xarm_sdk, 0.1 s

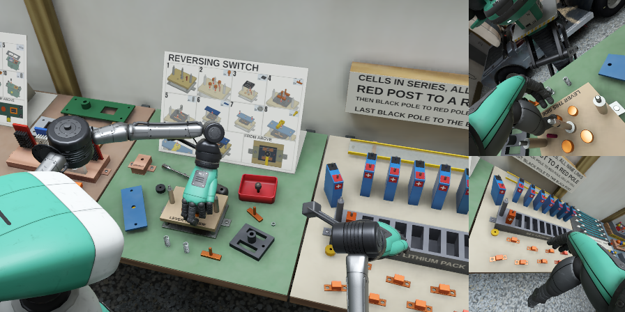R 534 -309 1069, 0 0 -100, 100 0 0, 96, tips 15 -12 123, 21 106 124, 4 106 125, -13 107 122, -28 104 102. L 474 141 917, -3 4 -100, 91 42 -1, 19, tips 16 -30 124, 24 -64 125, 6 -64 125, -10 -41 64, -21 -39 59. Base. Camera -41 -550 1926, 50 52 -69, 68 -73 -5
right.set_servo_cartesian([533.8, -308.7, 1069.0, 180.0, 0.0, 90.0])
right.set_gripper_position(850)
right.move_thumb(14.9, -12.0, 123.1)
right.move_index(21.1, 105.6, 124.2)
right.move_middle(3.9, 106.3, 125.3)
right.move_ring(-12.5, 106.7, 121.6)
right.move_little(-28.2, 104.4, 102.2)
left.set_servo_cartesian([474.2, 141.0, 917.4, -179.3, -3.1, 114.7])
left.set_gripper_position(168)
left.move_thumb(16.1, -29.8, 124.2)
left.move_index(24.2, -63.6, 125.1)
left.move_middle(6.1, -63.9, 125.0)
left.move_ring(-9.7, -40.9, 64.4)
left.move_little(-21.1, -38.9, 58.8)
base.move(0.0, 0.0, 0.0)

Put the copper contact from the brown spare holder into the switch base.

right.set_servo_cartesian([534.8, -308.5, 1068.7, 180.0, 0.0, 90.0])
left.set_servo_cartesian([473.6, 141.9, 902.7, -178.8, -3.2, 114.6])
left.set_gripper_position(171)
left.move_thumb(15.3, -29.5, 124.5)
left.move_index(24.2, -63.7, 125.0)
left.move_middle(6.1, -64.0, 125.0)
left.move_ring(-9.8, -40.8, 64.5)
left.move_little(-20.7, -39.0, 58.9)
base.move(0.0, 0.1, 0.0)
